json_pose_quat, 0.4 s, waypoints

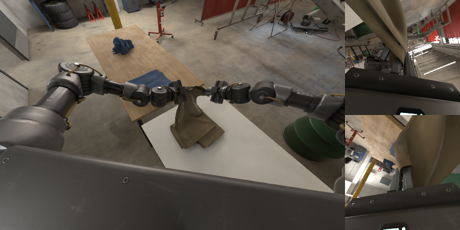R 620 -118 275, 54 60 -59, -81 18 -56, 5. L 587 -27 315, 65 -69 -31, 71 42 56, 6. Base. Head 8 58. Camera 119 9 778, 53 7 -85, 14 -99 0
{"right": {"position": [0.620, -0.118, 0.275], "rotation": [0.453, -0.640, 0.620, 0.018], "gripper": 0.005}, "left": {"position": [0.587, -0.027, 0.315], "rotation": [0.583, 0.538, 0.606, -0.053], "gripper": 0.006}, "base": [0.000, 0.000, 0.000], "head": [0.138, 1.011]}

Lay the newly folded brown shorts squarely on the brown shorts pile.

{"right": {"position": [0.635, -0.121, 0.279], "rotation": [0.423, -0.726, 0.540, -0.048], "gripper": 0.000}, "left": {"position": [0.587, -0.026, 0.305], "rotation": [0.583, 0.532, 0.611, -0.062], "gripper": 0.005}}
